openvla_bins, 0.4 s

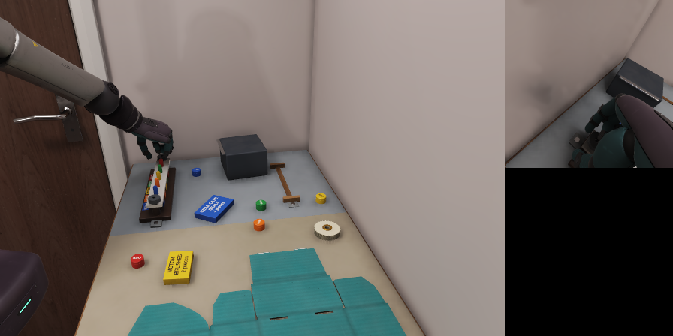R -256 -38 1035, -10 73 68, 91 -22 36, 16, tips 19 26 124, 15 70 125, 6 44 74, -10 40 66, -21 39 60. Base. Camera 483, -3 -89 -45

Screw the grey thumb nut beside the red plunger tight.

136 136 111 128 128 128 47 126 126 128 128 128 128 128 128 128 128 128 128 128 128 128 128 128 128
